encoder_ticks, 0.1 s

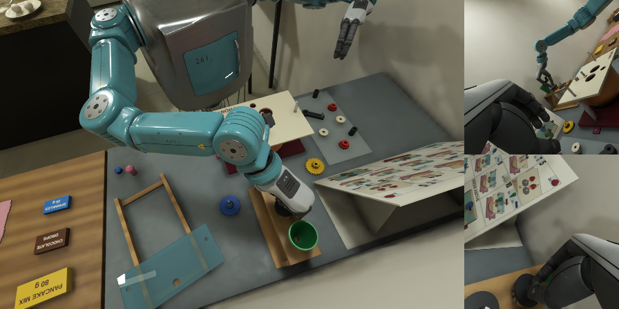R joints 96 22 -74 68 66 -69 24, 675 -107 149, 0 -1 -100, 93 36 0, 0, tips 15 37 124, 17 54 126, 6 44 70. L joints -4 62 35 126 113 -63 -33, 404 293 192, 29 -41 -87, -50 71 -50, 28, tips 16 -25 125, 21 -68 125, 4 -69 125. Torso joints 262. Base. Camera 741 -244 603, -46 20 -87, 52 85 -8
3138,2303,1207,2827,2801,1269,2326,0,15,37,124,17,54,126,6,44,70,1998,2756,2449,3482,3335,1333,1672,28,16,-25,125,21,-68,125,4,-69,125,262,0,0,2048

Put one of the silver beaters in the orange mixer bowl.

3177,2291,1227,2806,2823,1227,2309,0,17,51,120,18,43,121,6,44,67,1998,2756,2449,3482,3335,1333,1672,28,16,-25,124,21,-67,125,4,-68,125,262,0,0,2048
